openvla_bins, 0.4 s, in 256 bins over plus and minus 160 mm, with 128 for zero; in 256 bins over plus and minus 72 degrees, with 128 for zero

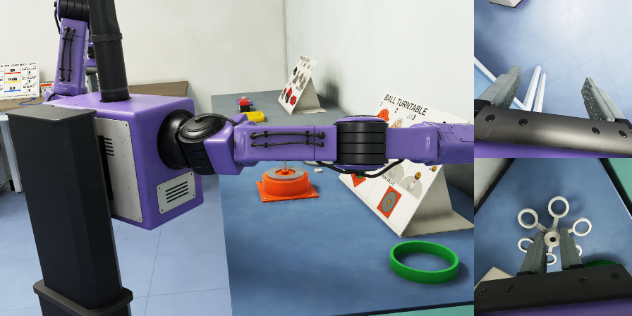R 554 172 940, 7 95 30, -47 30 -83, 23. L -444 -214 1560, 7 95 30, -78 -13 61, 94. Base. Camera 1385, -7 -95 -30

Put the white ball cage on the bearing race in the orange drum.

124 79 113 128 128 128 0 128 128 128 128 128 128 255 128 128 128
